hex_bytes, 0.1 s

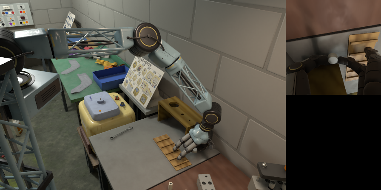R 282 851 821, -16 98 10, -94 -12 -30, 25, tips 0 -27 158, 30 102 173, 0 22 160, -30 101 173. Camera 878, 0 52 85, 100 0 0

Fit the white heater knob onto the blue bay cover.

80C8117F7800800800EEA800800800800800800800800800800800800
